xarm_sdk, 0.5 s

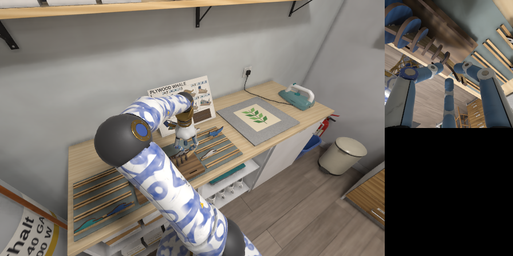R 455 -107 159, 0 -1 -100, 14 -99 1, 25, tips 0 -20 146, 16 10 146, -20 12 147. Base. Camera 12 110 731, 64 -36 -68, -50 -87 0
arm.set_servo_cartesian([455.0, -107.5, 159.0, 179.3, -0.2, 8.3])
arm.set_gripper_position(149)
arm.move_thumb(0.0, -19.7, 145.8)
arm.move_index(15.7, 9.6, 145.5)
arm.move_middle(-19.7, 12.2, 146.6)
base.move(0.0, 0.0, 0.0)

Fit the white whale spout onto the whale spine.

arm.set_servo_cartesian([510.2, -157.1, 186.2, 179.7, 0.4, 38.7])
arm.set_gripper_position(159)
arm.move_thumb(0.0, -21.5, 147.0)
arm.move_index(18.6, 10.2, 146.7)
arm.move_middle(-19.0, 10.8, 146.4)
